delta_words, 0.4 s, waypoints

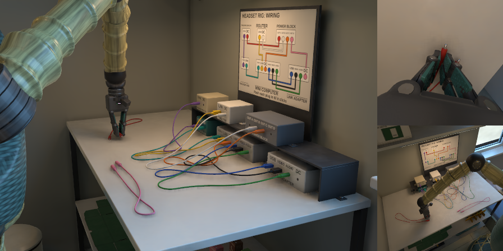R -282 432 1545, 2 100 -1, -91 1 -40, 10. Camera 464, 0 26 97, 100 1 0

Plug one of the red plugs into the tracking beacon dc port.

R right 40 up 60 near 20 ccw 20 close 10
